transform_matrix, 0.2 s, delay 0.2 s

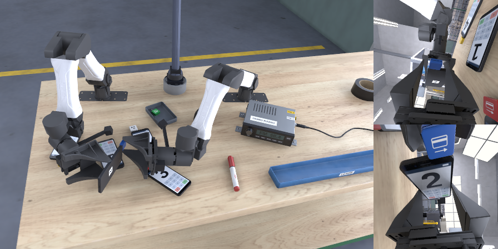R 526 -211 90, 73 68 -4, -4 11 99, 67. L 444 -164 101, 5 -99 10, 4 -10 -99, 50. Camera 1097 -57 765, -74 8 -66, 6 100 6
right matrix: -0.680 -0.041 0.732 0.526 0.725 0.107 0.680 -0.211 -0.107 0.993 -0.043 0.090; gripper: 0.067
left matrix: -0.998 0.035 0.048 0.444 -0.051 -0.102 -0.993 -0.164 -0.030 -0.994 0.104 0.101; gripper: 0.050

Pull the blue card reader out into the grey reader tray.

right matrix: -0.680 -0.042 0.732 0.526 0.725 0.109 0.680 -0.211 -0.108 0.993 -0.043 0.090; gripper: 0.057
left matrix: -0.998 0.034 0.052 0.445 -0.055 -0.102 -0.993 -0.165 -0.028 -0.994 0.104 0.101; gripper: 0.015
